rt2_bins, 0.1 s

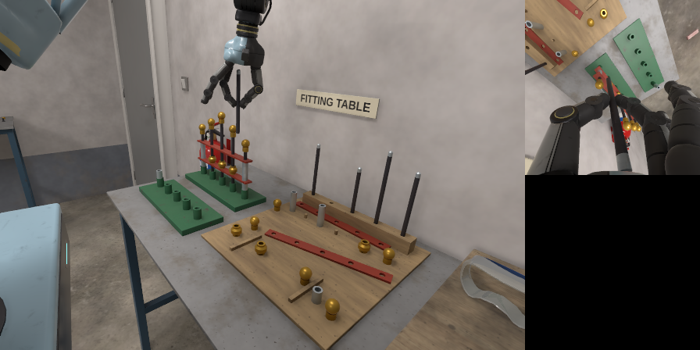R 636 518 366, -5 15 -99, -86 50 12, 5, tips 0 -16 175, 30 95 176, 0 12 177, -30 94 176. Camera 219 -256 466, 52 78 -36, 84 -54 4

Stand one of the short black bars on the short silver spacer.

0 116 143 126 128 128 129 255 128 128 128 128 128 128 128 128 128 128 128 128
